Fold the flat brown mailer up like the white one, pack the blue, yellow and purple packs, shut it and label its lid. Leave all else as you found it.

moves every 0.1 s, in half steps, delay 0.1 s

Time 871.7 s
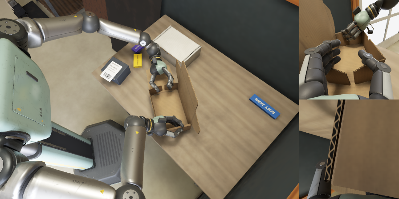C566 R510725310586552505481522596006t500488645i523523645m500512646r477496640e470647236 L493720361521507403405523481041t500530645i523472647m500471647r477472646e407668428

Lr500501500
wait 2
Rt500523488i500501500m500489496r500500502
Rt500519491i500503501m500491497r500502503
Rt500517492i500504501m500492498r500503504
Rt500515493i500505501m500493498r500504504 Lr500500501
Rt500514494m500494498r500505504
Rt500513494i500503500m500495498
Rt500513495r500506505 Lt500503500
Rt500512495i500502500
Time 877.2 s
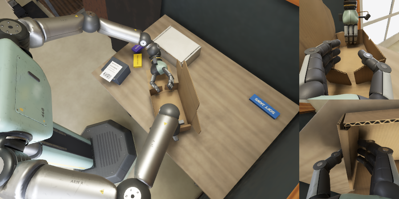C566 R505735308514599504479499598026t500484645i523528647m500527647r477526647e472640240 L493720361522507403405524480041t500530645i523472647m500471647r477472646e406668428

R500500498504500500500t500505500r500499500
Rt500505500
R500500498502500500500t500502500
R500500498502500502500t500507497i500495499m500495499r500495499
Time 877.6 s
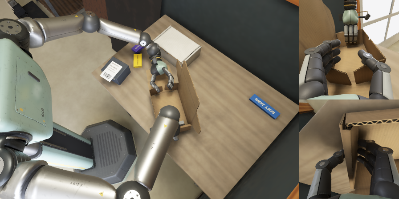C566 R505735308514599506479497598022t500488645i523528647m500527647r477526647e472641238 L493720361522507403405524480041t500530645i523472647m500471647r477472646e406668428

R500500498504500502500t500515492i500489497m500490498r500489497
Rt500522487i500485496m500486496r500485495
R498500500504500500500
Rt500518490i500491498m500490497r500489497 Lr500500501
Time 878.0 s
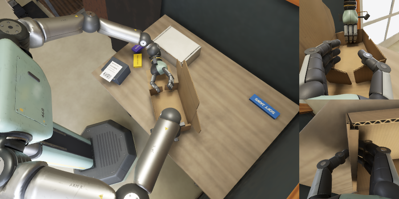C566 R505735307512599508479495598005t500496641i523518644m500518644r477518644e471641236 L493720360522507403405524480041t500530645i523472647m500471647r477472646e406668428

R498498504504500500500t500516492r500491498
R500498504
Ri500493498
Rm500492498r500490497
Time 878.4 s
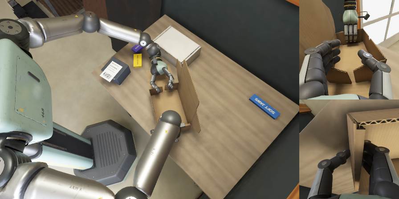C566 R505735307512599510479493597004t500496642i523518645m500518645r477518645e471641235 L493720361522507403405525480041t500530645i523472647m500471647r477471647e406668428

Rt500516491r500489497
Lr500501499
R499500506494500497500
R499504508482500496500
R497506510472500495500e518480583 Lr500501500
R497508512469500492500e517472595
